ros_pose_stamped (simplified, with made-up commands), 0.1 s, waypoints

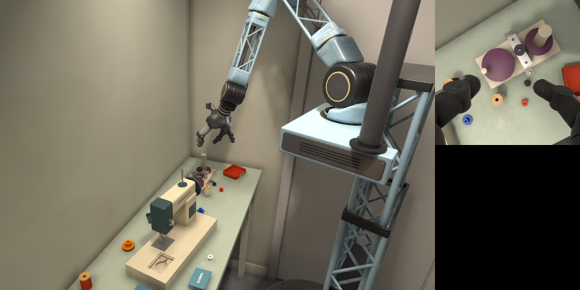R 622 26 249, 43 2 -90, -19 -97 -12, 64, tips 0 -45 176, 30 125 157, 0 42 178, -30 125 157. Camera -188 999 817, 56 -72 -42, -78 -63 3
pose: {position: {x: 0.6217, y: 0.0258, z: 0.2487}, orientation: {x: -0.969, y: 0.108, z: -0.218, w: 0.036}}
gripper: {position: 0.0644}
thumb: {thumb_x: 0.0000, thumb_y: -0.0453, thumb_z: 0.1760}
index: {index_x: 0.0303, index_y: 0.1247, index_z: 0.1568}
middle: {middle_x: 0.0000, middle_y: 0.0424, middle_z: 0.1779}
ring: {ring_x: -0.0303, ring_y: 0.1247, ring_z: 0.1568}

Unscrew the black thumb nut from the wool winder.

pose: {position: {x: 0.6285, y: 0.0119, z: 0.2433}, orientation: {x: -0.967, y: 0.115, z: -0.225, w: 0.033}}
thumb: {thumb_x: 0.0000, thumb_y: -0.0446, thumb_z: 0.1757}
index: {index_x: 0.0303, index_y: 0.1246, index_z: 0.1560}
middle: {middle_x: 0.0000, middle_y: 0.0430, middle_z: 0.1777}
ring: {ring_x: -0.0303, ring_y: 0.1246, ring_z: 0.1560}
